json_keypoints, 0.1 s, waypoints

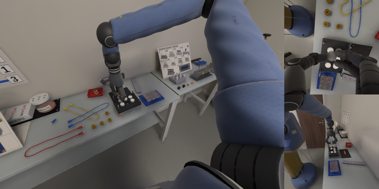R 643 -97 141, 1 1 -100, 98 21 1, 19, tips 0 -22 159, 15 19 160, -15 19 160. Base. Camera 134 -38 591, 69 -29 -66, -39 -92 0
{"arm": {"points": [641.5, -97.7, 260.6, 623.5, -100.9, 140.4, 661.5, -92.8, 140.8], "thumb": [0.0, -22.4, 158.8], "index": [15.2, 18.5, 159.9], "middle": [-15.2, 19.3, 160.2]}, "base": [0.0, 0.0, 0.000]}

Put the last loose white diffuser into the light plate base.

{"arm": {"points": [642.5, -142.6, 237.5, 631.0, -143.9, 117.4, 654.7, -141.1, 117.5], "thumb": [0.0, -17.0, 156.1], "index": [15.2, 15.0, 158.2], "middle": [-15.2, 14.7, 158.1]}, "base": [-0.2, 0.0, 0.000]}
